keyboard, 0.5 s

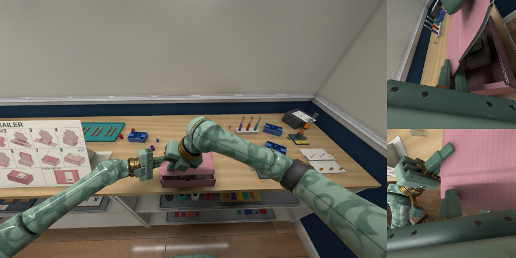R -80 410 239, -51 86 5, 86 51 3, 0. L -106 474 312, 83 34 43, -8 85 -51, 7. Base. Head -2 43. Camera 593, 0 68 73, 100 0 0

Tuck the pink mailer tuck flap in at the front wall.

R> a1 f45 s3 i6 e4 L> x1
